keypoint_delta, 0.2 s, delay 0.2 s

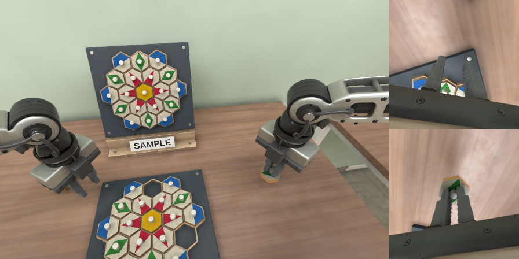R 194 399 260, 1 100 0, 62 0 -79, 11. L -258 413 224, 0 100 0, 40 0 91, 29. Base. Camera 482, 0 70 71, 100 0 0

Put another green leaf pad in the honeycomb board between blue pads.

R416500447507500491488500504 L414502536500500499500500500 B500500500
